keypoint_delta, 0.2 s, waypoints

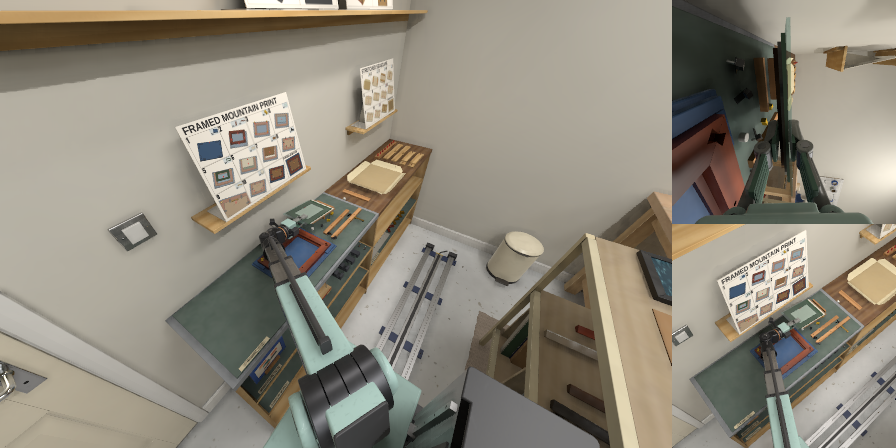R -156 753 871, 54 16 83, 8 -99 14, 11. Base. Head -56 42. Camera 841, 0 67 74, 100 0 0

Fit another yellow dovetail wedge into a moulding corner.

R471501446502484502500506498 B500500500
